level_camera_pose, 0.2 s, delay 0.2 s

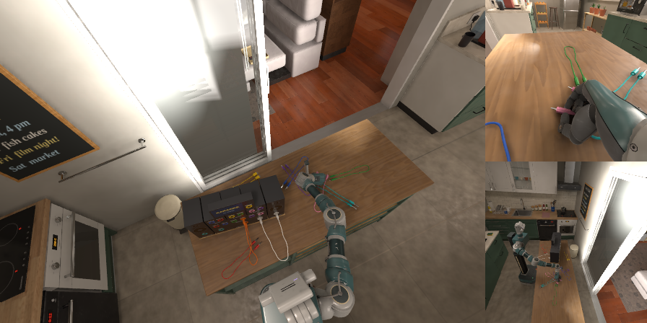R 310 1364 700, 10 83 55, 99 -1 -16, 2, tips 17 33 107, 18 57 108, 7 43 74, -9 40 66, -21 39 60. Base. Camera 2213, -12 84 53, 99 14 0
R578841425510583555599499484002t500500500i500500500m500500500r500500500l500500500 B500500500

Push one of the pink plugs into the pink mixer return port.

R578842425510583555599499484000t501508496i502491496m500500497r499500497l500500497
